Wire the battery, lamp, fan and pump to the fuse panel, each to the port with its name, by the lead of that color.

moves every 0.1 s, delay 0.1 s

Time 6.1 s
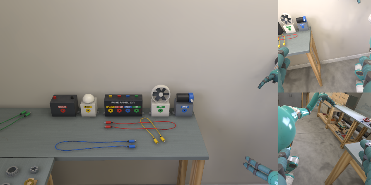C530 R673662543455533417411472537126t500425646i512574647m488574647e768649564 L613666420506538592598516487126t500575645i512426647m488426647e633711340

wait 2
B501502498
B502505496
B503508494
B504510493
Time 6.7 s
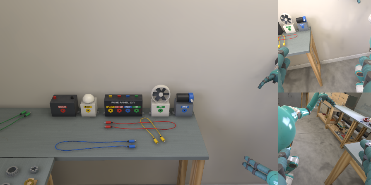C530 R672662542454533417412472538126t500425646i512574647m488574647e767649562 L611666420507538592598516486126t500575645i512426647m488426647e630711340

B506512491
B507514489
B508517487
B508519485
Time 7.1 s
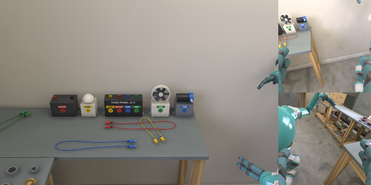C530 R671662540452533419413472540126t500425646i512574647m488574647e766649558 L606667419510538592597516483126t500575645i512426647m488426647e624711339

B509521483
B510523482
B511525481
B512527480
